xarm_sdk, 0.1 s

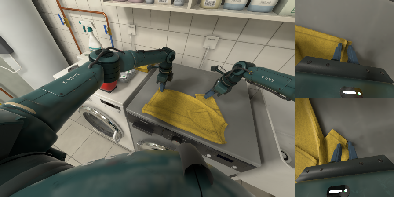R 628 -163 17, 12 32 -94, 94 -34 1, 21. L 608 92 14, -1 0 -100, 99 -15 -1, 19. Base. Head 18 47. Camera 103 24 467, 65 21 -73, 31 -95 0
right.set_servo_cartesian([628.2, -163.2, 16.7, 179.6, -20.0, 70.2])
right.set_gripper_position(159)
left.set_servo_cartesian([608.2, 91.5, 14.2, -179.7, -0.2, 81.4])
left.set_gripper_position(149)
base.move(0.0, 0.0, 0.0)
head.move(17.8, 47.3)

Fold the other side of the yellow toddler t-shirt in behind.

right.set_servo_cartesian([628.3, -163.2, 11.7, 180.1, -19.6, 70.0])
right.set_gripper_position(121)
left.set_servo_cartesian([608.3, 91.6, 10.3, -179.7, -0.1, 81.4])
left.set_gripper_position(126)
base.move(-0.1, 0.2, 0.0)
